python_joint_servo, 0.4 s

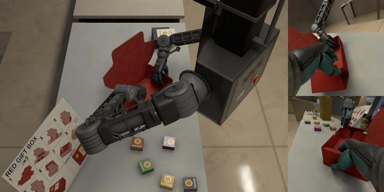R joints 35 39 -63 75 105 -73 -68, 394 -157 36, -43 9 -90, -1 99 10, 26, tips 15 26 125, 21 67 126, 4 68 126, -12 67 122. L joints 60 56 -99 119 68 -29 -16, 362 85 116, 2 -8 -100, -20 98 -8, 33, tips 15 -23 125, 21 -71 125, 4 -71 125, -12 -72 122. Torso joints 450. Base. Camera -321 872 1416, 41 -49 -77, -76 -65 1
right.servo_j([0.619, 0.685, -1.098, 1.317, 1.836, -1.276, -1.188])
right.gripper.move(0.026)
right.move_thumb(0.015, 0.026, 0.125)
right.move_index(0.021, 0.067, 0.126)
right.move_middle(0.004, 0.068, 0.126)
right.move_ring(-0.012, 0.067, 0.122)
left.servo_j([1.055, 0.981, -1.733, 2.078, 1.194, -0.506, -0.275])
left.gripper.move(0.033)
left.move_thumb(0.015, -0.023, 0.125)
left.move_index(0.021, -0.071, 0.125)
left.move_middle(0.004, -0.071, 0.125)
left.move_ring(-0.012, -0.072, 0.122)
torso.move(0.450)
base.move(0.000, 0.000, 0.000)

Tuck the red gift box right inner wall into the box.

right.servo_j([0.610, 0.693, -1.090, 1.314, 1.858, -1.282, -1.152])
right.gripper.move(0.003)
right.move_thumb(0.017, 0.046, 0.118)
right.move_index(0.020, 0.055, 0.122)
right.move_middle(0.004, 0.061, 0.124)
right.move_ring(-0.012, 0.061, 0.122)
left.gripper.move(0.034)
left.move_index(0.022, -0.071, 0.126)
